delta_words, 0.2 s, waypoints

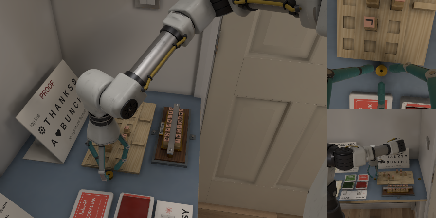R -130 660 504, 0 100 0, 85 0 -53, 33, tips 0 -23 199, 20 12 199, -19 11 200. Base. Camera 691, 3 64 77, 100 -5 0

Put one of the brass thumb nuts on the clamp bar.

R right 1 down 20 tipaway 0 close 4t500503499i499499500m500500500 B500500500
